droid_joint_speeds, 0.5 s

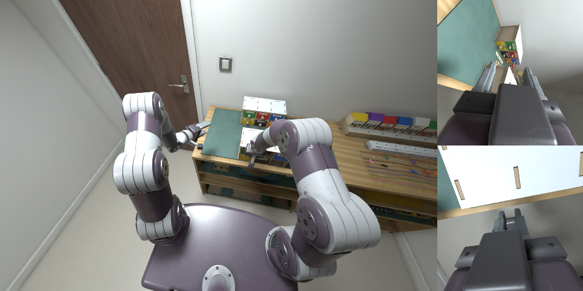R joints -18 16 50 86 -34 13 50, 479 -84 141, 33 -3 -95, -1 -100 3, 21. L joints 20 25 37 106 -53 -65 84, 539 196 243, 83 -46 -31, 14 -37 92, 60. Torso joints 793. Base. Camera 14 16 829, 58 12 -81, 20 -98 0

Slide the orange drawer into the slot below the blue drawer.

[0.52, 0.11, -0.50, 0.26, 0.41, 0.13, -0.87, 0.78, 0.00, -0.03, 0.10, -0.08, 0.00, 0.00, 0.00, 0.36, 0.010, 0.000, 0.000, 0.000]
